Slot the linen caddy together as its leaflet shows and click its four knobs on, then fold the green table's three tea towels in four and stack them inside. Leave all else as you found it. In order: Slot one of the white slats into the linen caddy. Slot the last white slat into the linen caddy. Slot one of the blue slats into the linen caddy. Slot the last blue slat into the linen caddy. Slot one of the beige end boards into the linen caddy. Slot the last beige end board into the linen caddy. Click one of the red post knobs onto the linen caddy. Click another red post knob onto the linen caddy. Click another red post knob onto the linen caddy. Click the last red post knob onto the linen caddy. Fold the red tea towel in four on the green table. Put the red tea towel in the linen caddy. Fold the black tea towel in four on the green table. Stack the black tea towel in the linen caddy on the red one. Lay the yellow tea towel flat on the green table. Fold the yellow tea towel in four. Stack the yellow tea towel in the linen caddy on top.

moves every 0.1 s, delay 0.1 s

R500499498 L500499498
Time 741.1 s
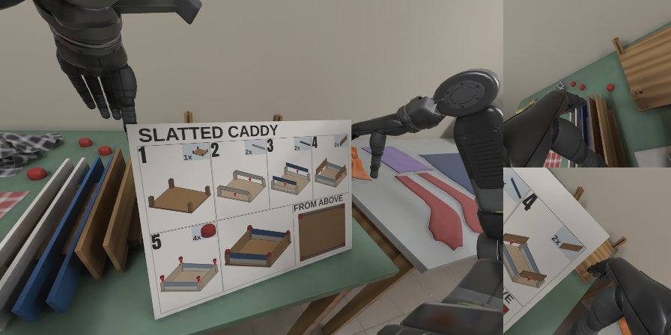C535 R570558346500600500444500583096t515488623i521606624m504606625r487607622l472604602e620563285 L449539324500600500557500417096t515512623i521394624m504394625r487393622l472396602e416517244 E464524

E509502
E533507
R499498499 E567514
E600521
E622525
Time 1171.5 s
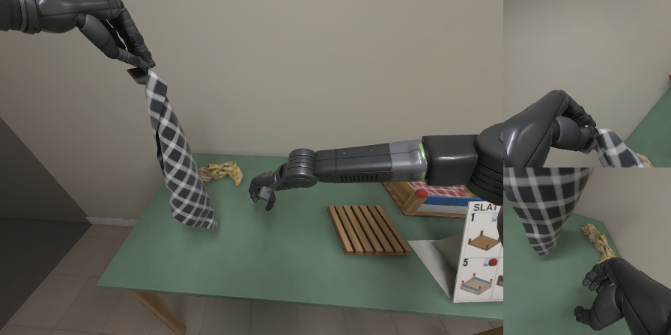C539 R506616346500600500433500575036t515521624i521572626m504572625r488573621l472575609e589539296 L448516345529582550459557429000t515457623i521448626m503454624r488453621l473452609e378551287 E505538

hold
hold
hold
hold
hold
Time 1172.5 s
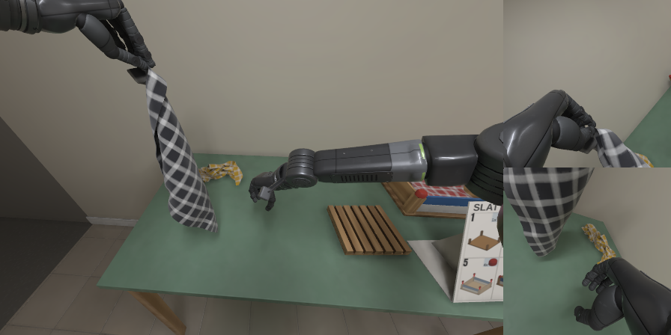C539 R506616346500600500433500575036t515521624i521572626m504572625r488573621l472575609e589539296 L448516345529582550459557429000t515457623i521448626m503454624r488453621l473452609e378551287 E505538

hold
hold
hold
hold
hold
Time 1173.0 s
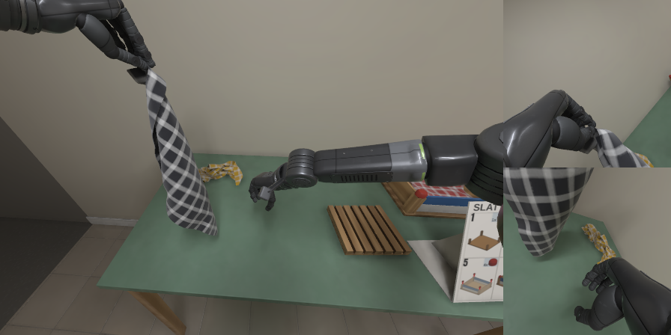C539 R506616346500600500433500575036t515521624i521572626m504572625r488573621l472575609e589539296 L448516345529582550459557429000t515457623i521448626m503454624r488453621l473452609e378551287 E505538

hold
hold
hold
hold
hold
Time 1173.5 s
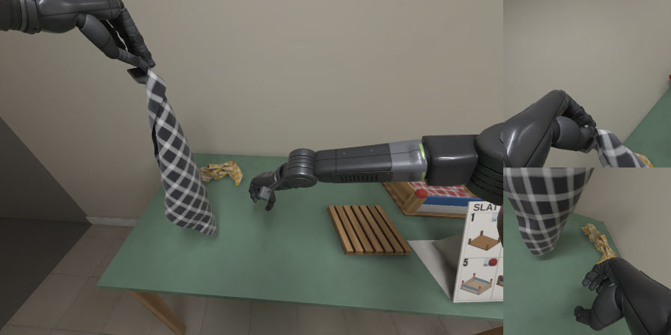C539 R506616346500600500433500575036t515521624i521572626m504572625r488573621l472575609e589539296 L448516345529582550459557429000t515457623i521448626m503454624r488453621l473452609e378551287 E505538

hold
hold
hold
hold
hold
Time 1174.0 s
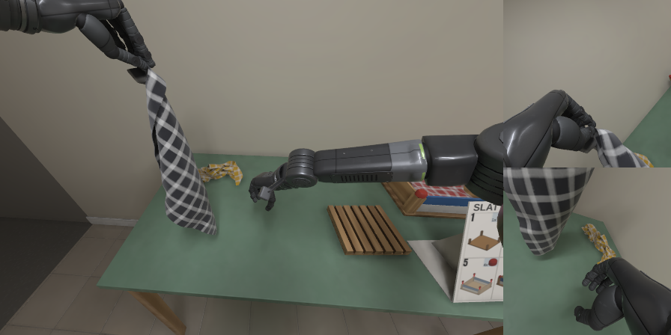C539 R506616346500600500433500575036t515521624i521572626m504572625r488573621l472575609e589539296 L448516345529582550459557429000t515457623i521448626m503454624r488453621l473452609e378551287 E505538

hold
hold
hold
hold
hold
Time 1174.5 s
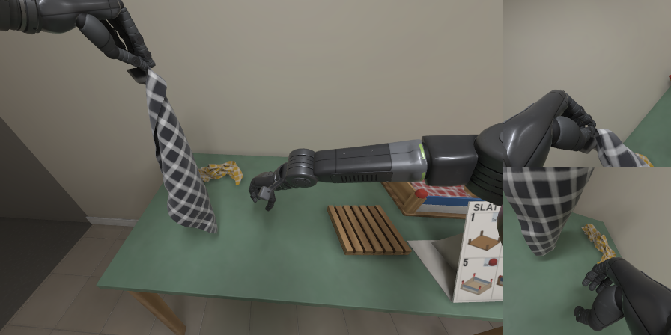C539 R506616346500600500433500575036t515521624i521572626m504572625r488573621l472575609e589539296 L448516345529582550459557429000t515457623i521448626m503454624r488453621l473452609e378551287 E505538

hold
hold
hold
hold
hold
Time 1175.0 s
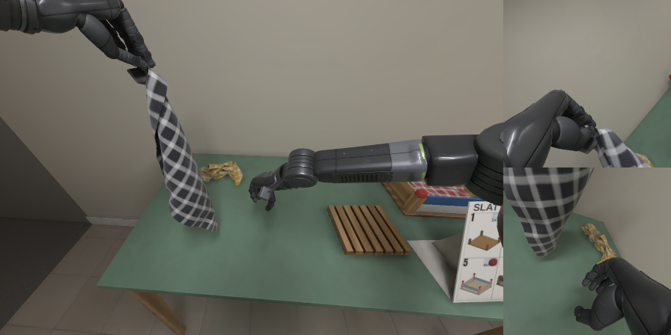C539 R506616346500600500433500575036t515521624i521572626m504572625r488573621l472575609e589539296 L448516345529582550459557429000t515457623i521448626m503454624r488453621l473452609e378551287 E505538

hold
hold
hold
hold
hold
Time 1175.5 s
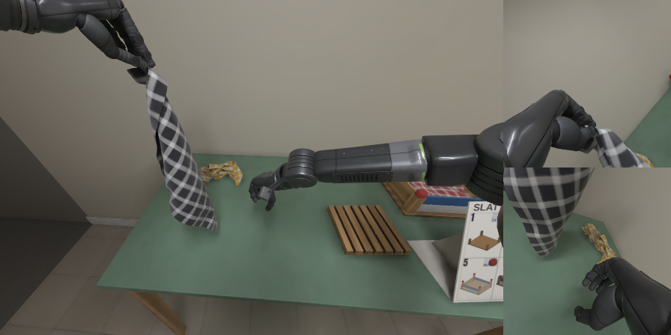C539 R506616346500600500433500575036t515521624i521572626m504572625r488573621l472575609e589539296 L448516345529582550459557429000t515457623i521448626m503454624r488453621l473452609e378551287 E505538

hold
hold
hold
hold
hold
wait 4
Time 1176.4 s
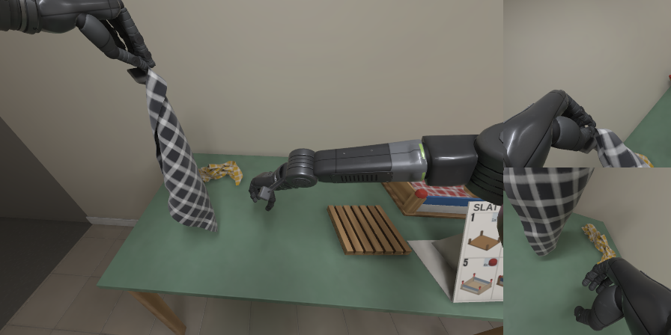C539 R506616346500600500433500575036t515521624i521572626m504572625r488573621l472575609e589539296 L448516345529582550459557429000t515457623i521448626m503454624r488453621l473452609e378551287 E505538

hold
hold
hold
hold
hold
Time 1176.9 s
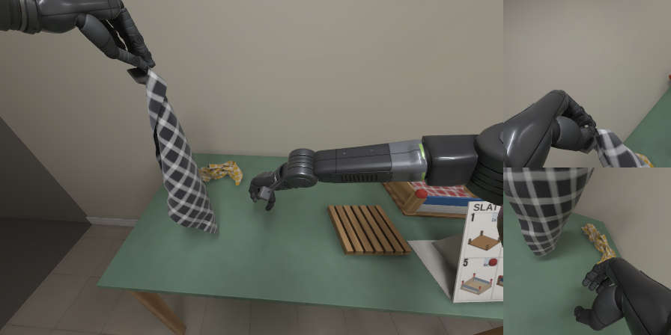C539 R506616346500600500433500575036t515521624i521572626m504572625r488573621l472575609e589539296 L448516345529582550459557429000t515457623i521448626m503454624r488453621l473452609e378551287 E505538

hold
hold
hold
hold
hold
